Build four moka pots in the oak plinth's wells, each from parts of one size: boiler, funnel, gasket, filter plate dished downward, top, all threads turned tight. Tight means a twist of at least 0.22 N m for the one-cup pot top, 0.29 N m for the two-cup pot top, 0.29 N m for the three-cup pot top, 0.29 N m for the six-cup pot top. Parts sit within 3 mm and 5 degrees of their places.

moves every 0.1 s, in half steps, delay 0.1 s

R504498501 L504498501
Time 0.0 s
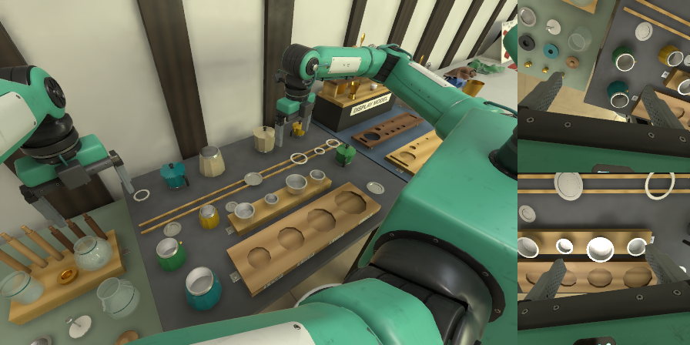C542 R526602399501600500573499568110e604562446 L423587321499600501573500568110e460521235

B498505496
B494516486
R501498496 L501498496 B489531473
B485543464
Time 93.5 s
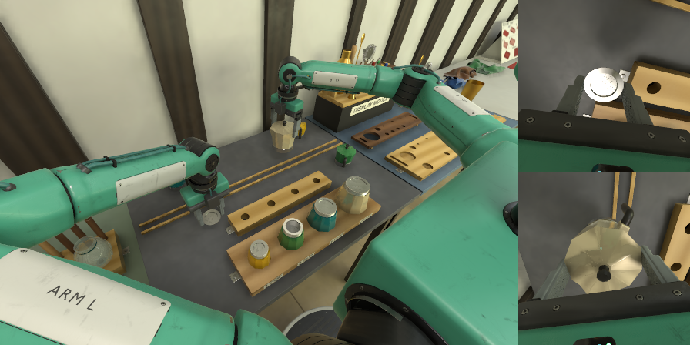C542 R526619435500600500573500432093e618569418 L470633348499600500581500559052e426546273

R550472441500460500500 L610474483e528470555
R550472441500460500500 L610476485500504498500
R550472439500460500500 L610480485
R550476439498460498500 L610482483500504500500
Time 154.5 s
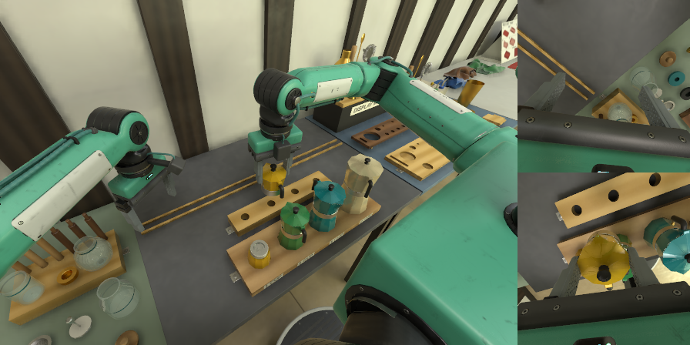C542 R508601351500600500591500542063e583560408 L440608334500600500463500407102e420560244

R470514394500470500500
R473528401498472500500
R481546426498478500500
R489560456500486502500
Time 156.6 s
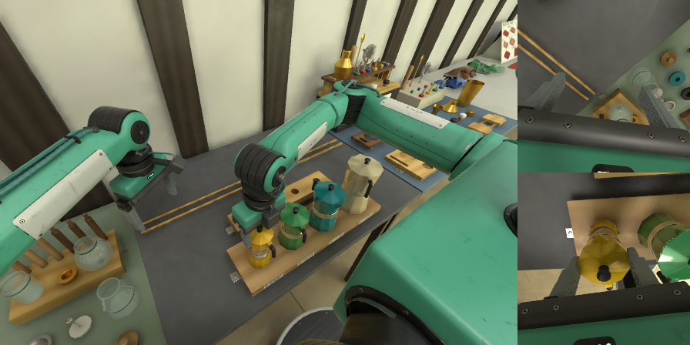C542 R501625326500600500577500564063e561572396 L441608335500600500463500407102e420560245

R502522500
R502516500
R502512500
R504508499500512500500
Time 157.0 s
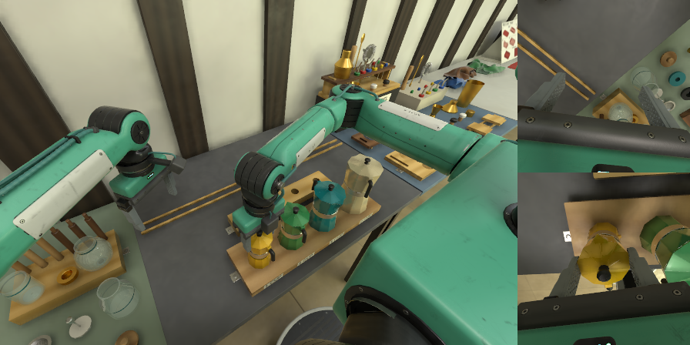C542 R501629326500600500577500564063e561574396 L441608335500600500463500407102e420560245

R504504499500550500500
R504504501500586500500
R504504501498604500500
R504504499498608500500
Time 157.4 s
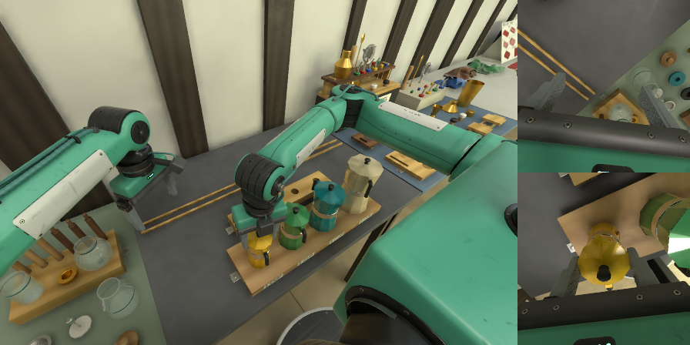C542 R501629326500600501596500527063e561574396 L441608335500600500463500407102e420560245

R502504498498606500500
R502504498498604502500
R502504498500606502500
R502504500500606502500
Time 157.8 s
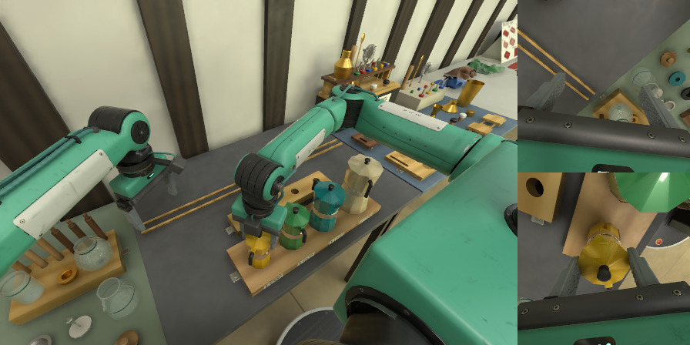C542 R501629326501600500582500443063e561574396 L441608335500600500463500407102e420560245

R502504500500606502500
R502504500500606502500
R502504500500606502500
R502504502500608502500
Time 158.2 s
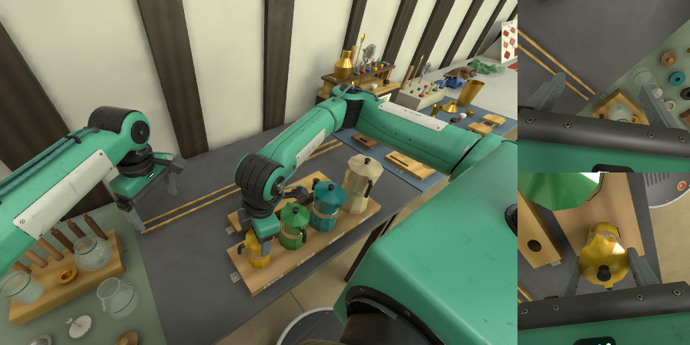C542 R501629326500600500519500402063e561574396 L441608335500600500463500407102e420560245

R502504502500606500500
R502504502500606500500
R502504502500606500500
R502504502500606500500
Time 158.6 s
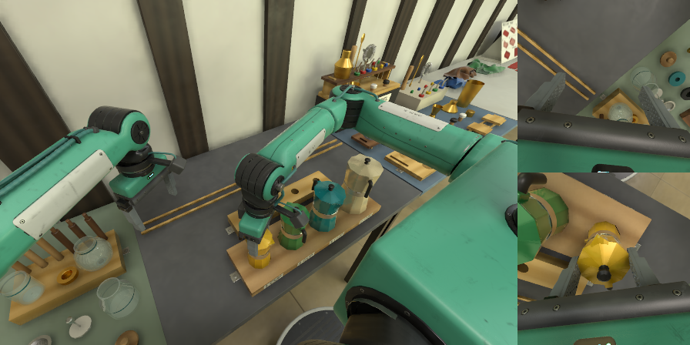C542 R501629326500600499453500412063e561574396 L441608335500600500463500407102e420560245

R502504502502606500500
R502504502502606500500
R502504502502606500500
R502504502500606500500
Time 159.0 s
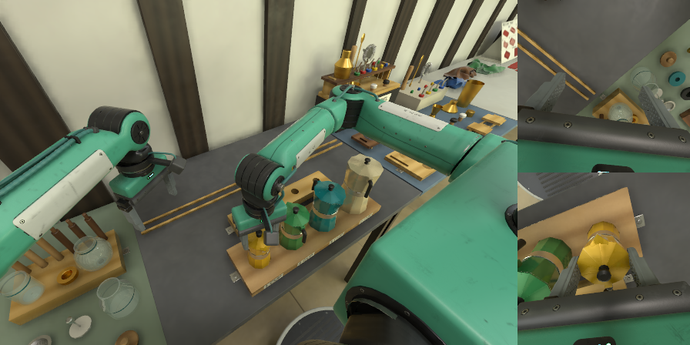C542 R501629326500600499405500470063e561574396 L441608335500600500463500407102e420560245

R504504503500606500500
R504504503500594500500
R504504503502556500500
hold
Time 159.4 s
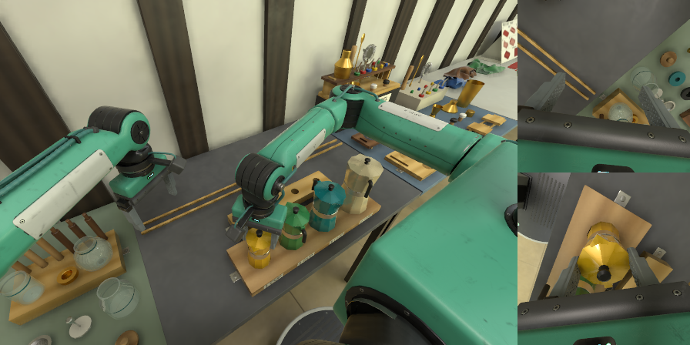C542 R501629326500600499408500539063e562574397 L441608335500600500463500407102e420560245

hold
R504504503502500500520
hold
hold
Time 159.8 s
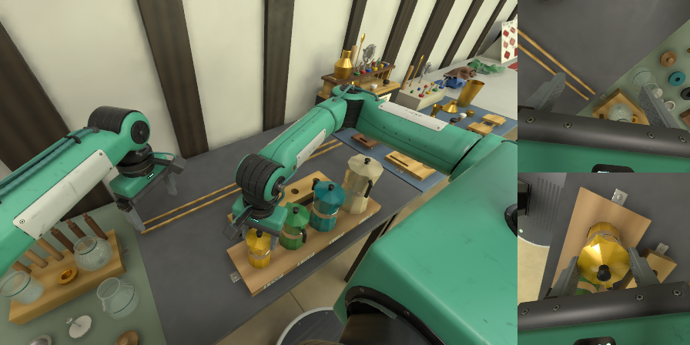C542 R501630326500600500408500540075e562574397 L441608335500600500463500407102e420560245

hold
hold
R502482498
R502460498
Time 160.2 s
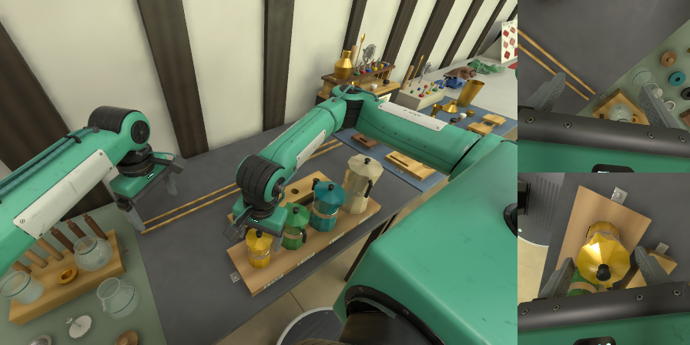C542 R501629326500600500408500540083e561574397 L441608335500600500463500407102e420560245

R502462498500468500500
R502482500500424500500
R502496500500400500500
R502498500500392500500
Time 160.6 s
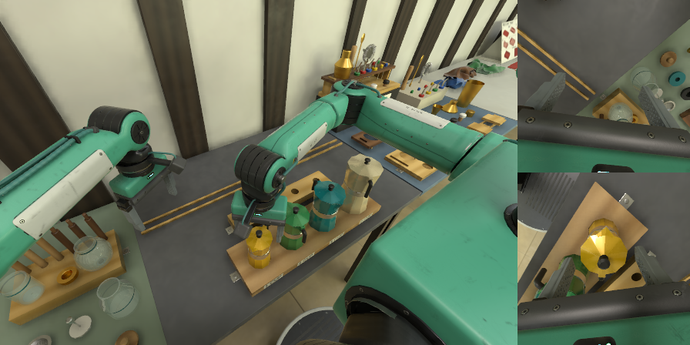C542 R501624326500600500400500505083e561571396 L441608335500600500463500407102e420560245

R504498499500392500500
R504498499500392500500
R502498498502392500500
R502500500502392502500
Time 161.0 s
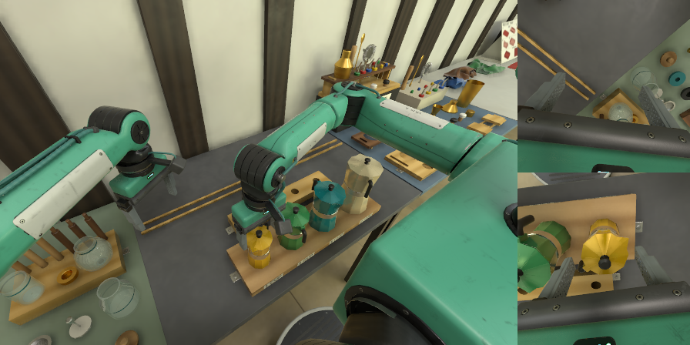C542 R501624326501600500434500425083e561572396 L441608335500600500463500407102e420560245

R502500500500390502500
R502498500500390500500
R502498498500392500500
R502498498500390500500
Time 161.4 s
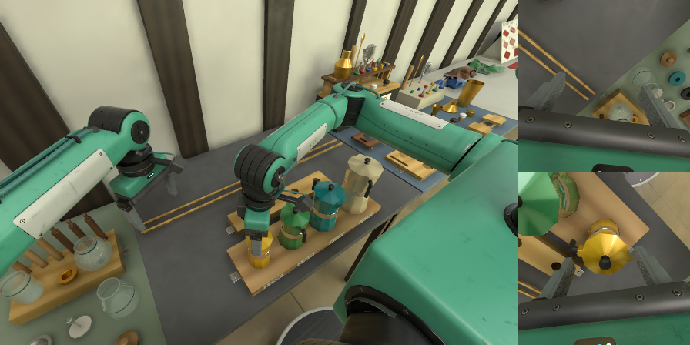C542 R501624326500600500508500400083e561573396 L441608335500600500463500407102e420560245

R504498499500390500500
R504498501500392502500
R504500501500392502500
R502500500502392500500
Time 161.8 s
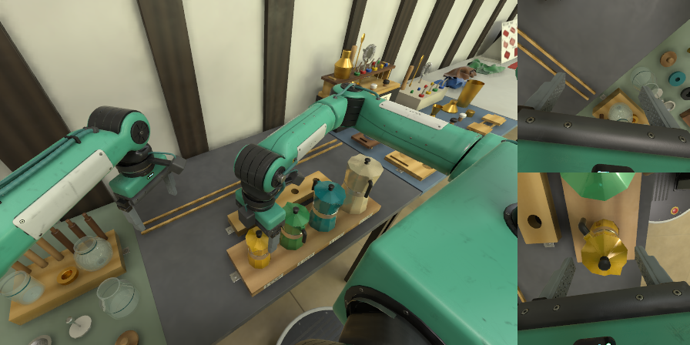C542 R501624326500600500578500437083e562573397 L441608335500600500463500407102e420560245

R502498498502392500500
R502498498500392500500
R502498500500392500500
R502498500500390500500
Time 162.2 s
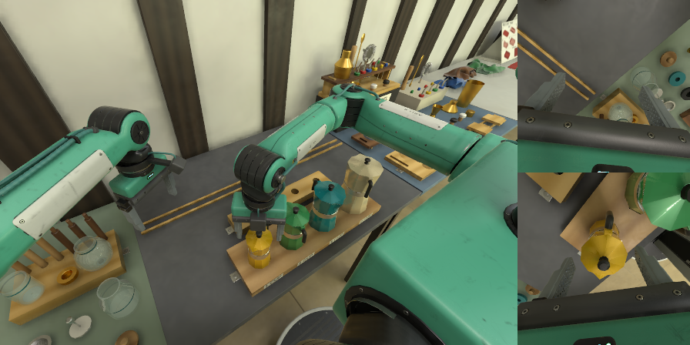C542 R501624326500600500599500513083e561574396 L441608335500600500463500407102e420560245

R504498499500390500500
R504498499500392500500
R502498498500390502500
R502498500500392502500
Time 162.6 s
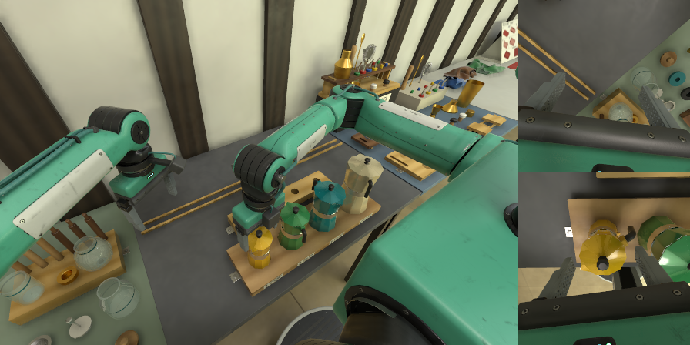C542 R501624326500600500559500581083e561574396 L441608335500600500463500407102e420560245

R502500500502392500500
R502498500502390500500
R502498498502390500500
R504498499500394500500
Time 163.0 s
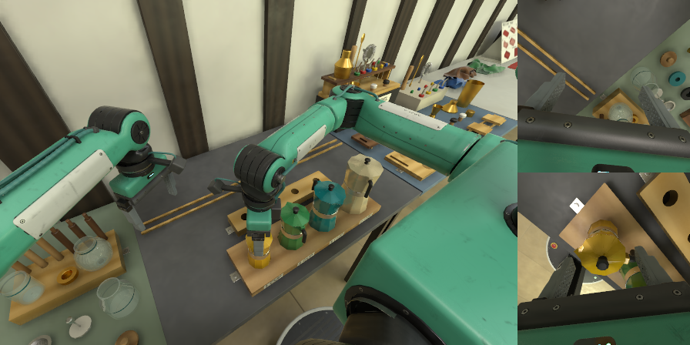C542 R501624326500600500492500600083e561574396 L441608335500600500463500407102e420560245

R504498499500424500500
R502498500500466500500
R502498500500492500500
hold
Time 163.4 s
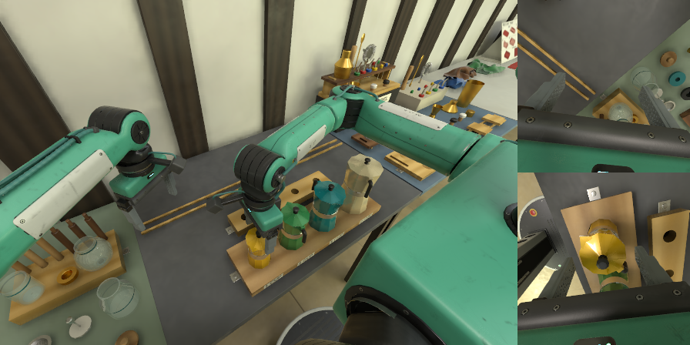C542 R501624326500600500450500586083e561574396 L441608335500600500463500407102e420560245

hold
R502508498
R503518496
R504522499
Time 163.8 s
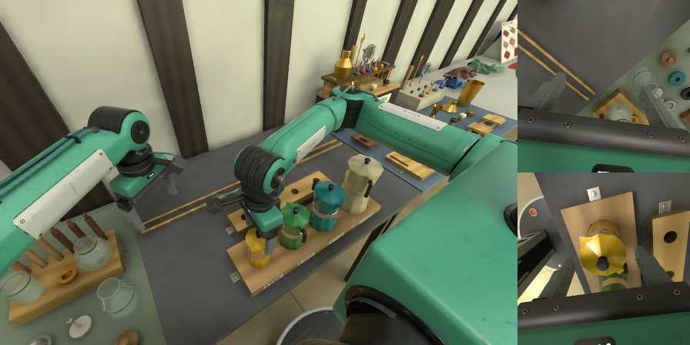C542 R501625326500600500450500587083e561575396 L441608335500600500463500407102e420560245

R504522499
R502514500
R502504498500498502500
hold
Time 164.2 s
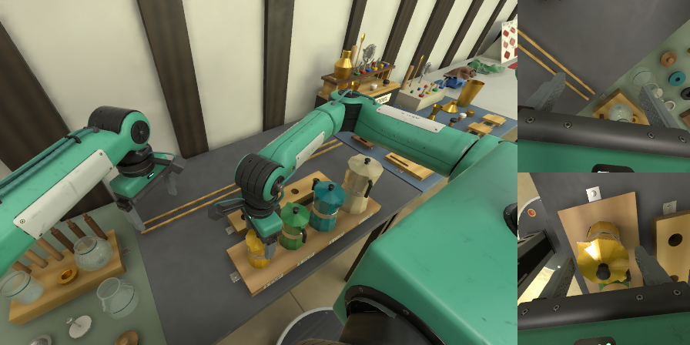C542 R501629326500600500449500586083e561577396 L441608335500600500463500407102e420560245

R502498498500500500460
R502498500500500500460
R502498500500500500460
R504498501500500500490
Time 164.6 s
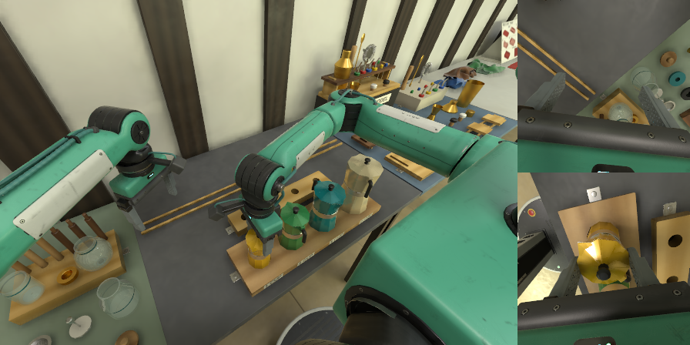C542 R501629326500600500449500586063e561577396 L441608335500600500463500407102e420560245

R502498500502502500490
R502498498500532500490
R502500500500574500500
R502500500500602500500
R502500500500608500500e498510498
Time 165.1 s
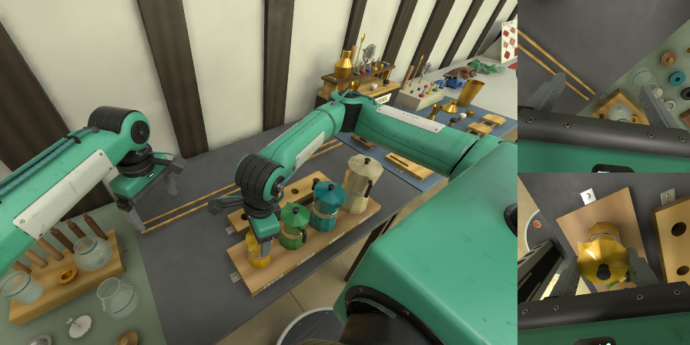C542 R501629326500600500473501596063e561577396 L441608335500600500463500407102e420560245

R502500500500608500500
R502500500500608500500
R502500502500608500500
R502500502500610500500
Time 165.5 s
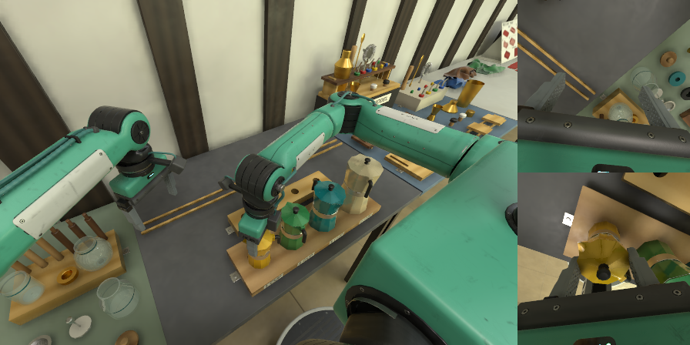C542 R501629326500600500558500581063e561579396 L441608335500600500463500407102e420559245

R502500502500610500500
R502500502500608500500
R504500503500608500500e502512500
R504500503500608500500
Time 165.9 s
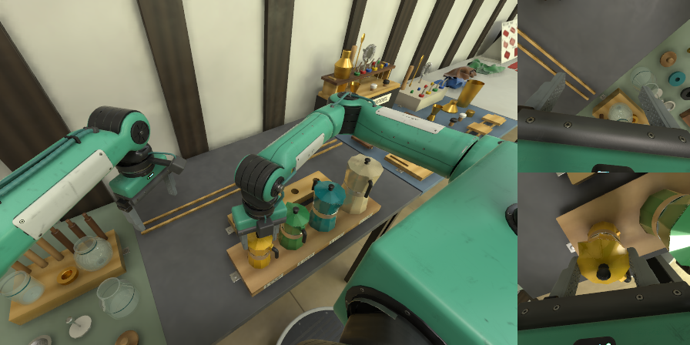C542 R501629326500600500599500515063e561580396 L441608335500600500463500407102e420559245

R504500501500610500500
R504500501500608500500
R504500501500606500500
R502500500500606500500
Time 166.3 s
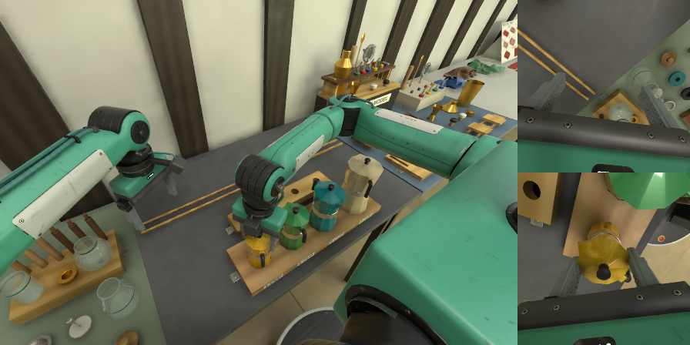C542 R501629326500600500585500447063e561581396 L441608335500600500463500407102e420559245

R502500500500608500500
R504500501500608500500
R504500501500608500500
R504500501500608500500
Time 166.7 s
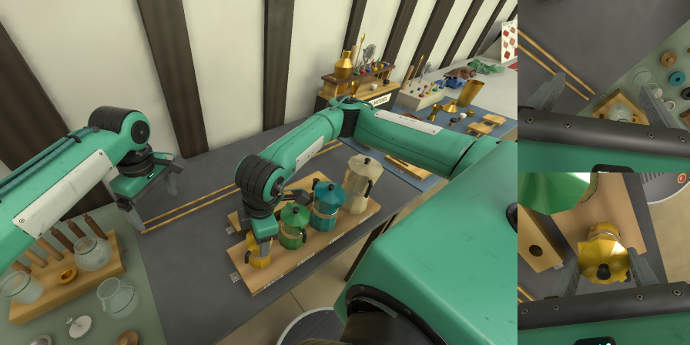C542 R501630326500600500512500401063e561582396 L441608335500600500463500407102e420559245

R502500500500608500500e498514498
R502500500500606500500
R502500500500606500500
R502500500500608500500
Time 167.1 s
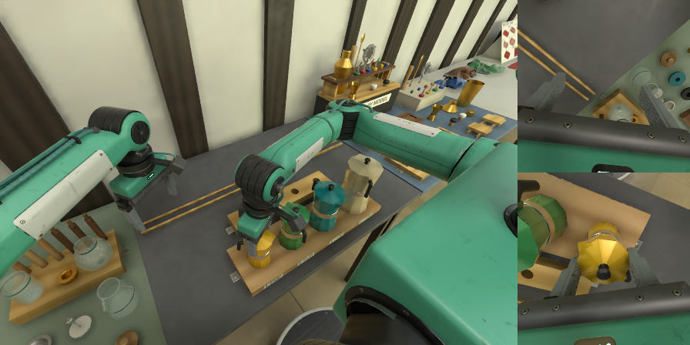C542 R501630326500600499437500422063e561585396 L441608335500600500463500407102e420560245

R502500500500608500500
R502500500502608500500e500516498
R502500500502586500500
R502500500500556500500
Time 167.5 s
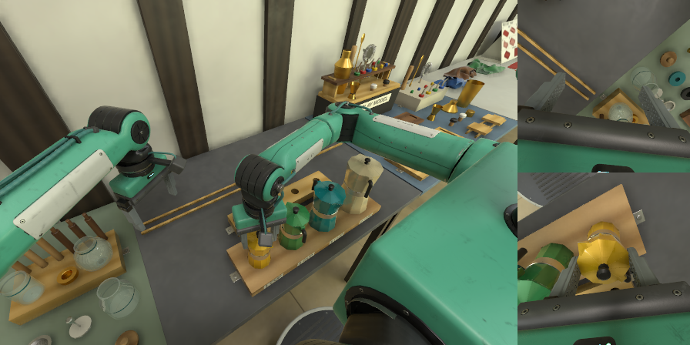C542 R501630326500600500401500489063e561587395 L441608335500600500463500407102e420559245

R502500500500530502500
hold
hold
R502500500500516500500
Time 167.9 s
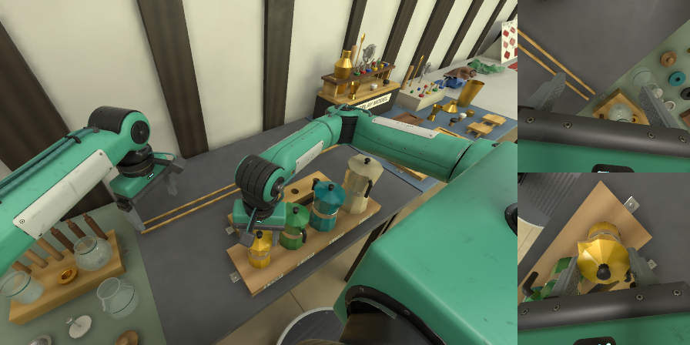C542 R501630326500600500400500507063e561588395 L441608335500600500463500407102e420559245

R502500500500528500500
R502500500500526502500
hold
hold
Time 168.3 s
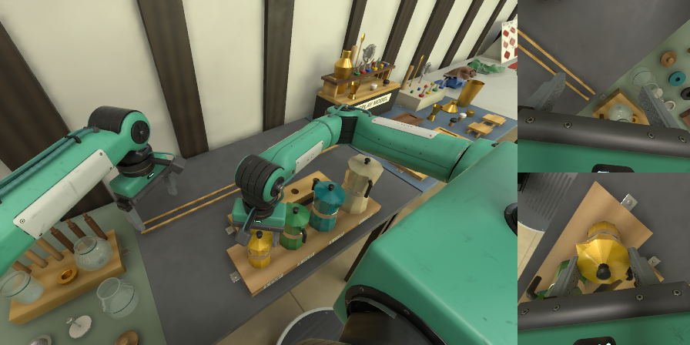C542 R501630326500600499401500516065e561588395 L441608335500600500463500407102e420559245

R502500500502498500500
R502500500502488500500
R502500500500484500500
R502498500500490502519
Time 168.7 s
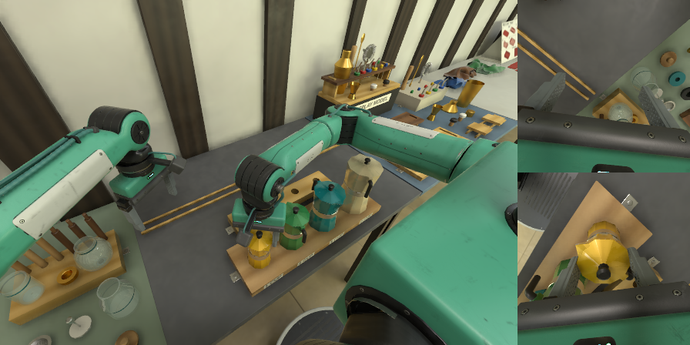C542 R501630326501600500401501510064e561588395 L441608335500600500463500407102e420559245

hold
hold
hold
R502492498
R502454498e497456504
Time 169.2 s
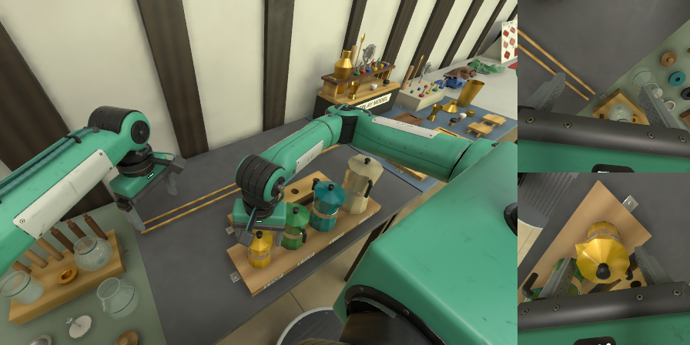C542 R501630326500600500400500509083e561587395 L441608335500600500463500407102e420559245

R504412499500500500527e493408503
R504390499e496380499
R505398497e501402496
R502434498
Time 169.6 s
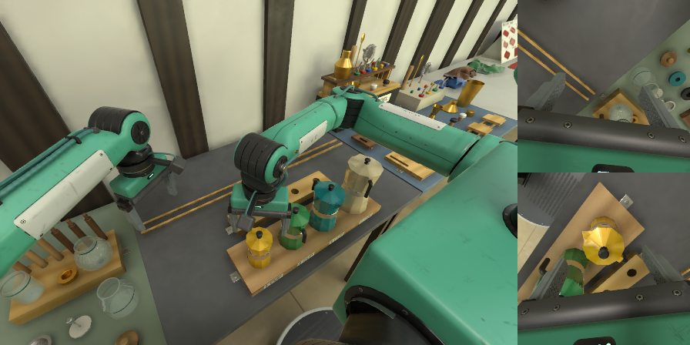C542 R501612326500600500400500509110e561566396 L441608335500600500463500407102e420559245

R504478499
R502496500
hold
hold
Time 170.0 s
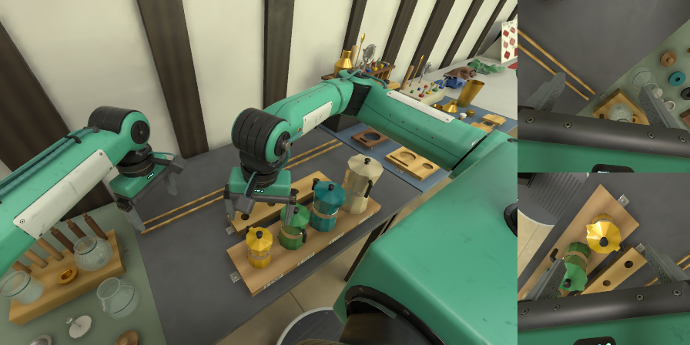C542 R501607326500600500400500509110e561564396 L441608335500600500463500407102e420560245

hold
hold
hold
hold
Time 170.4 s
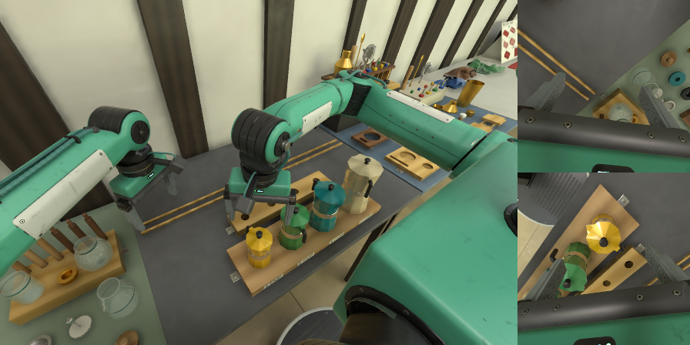C542 R501607326500600500400500509110e561564395 L441608335500600500463500407102e420560245

R502500498
hold
hold
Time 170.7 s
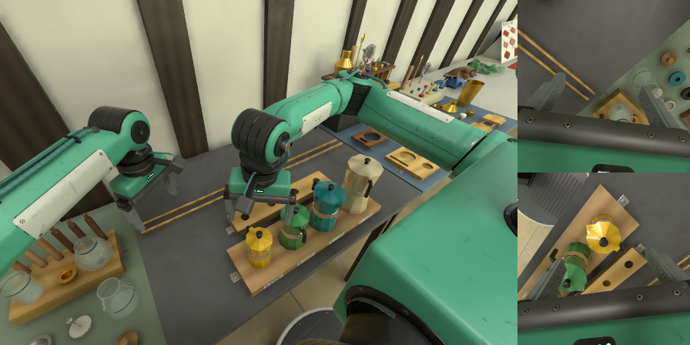C542 R501607326500600500400500509110e561564395 L441608335500600500463500407102e420560245

hold
hold
hold
hold
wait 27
done
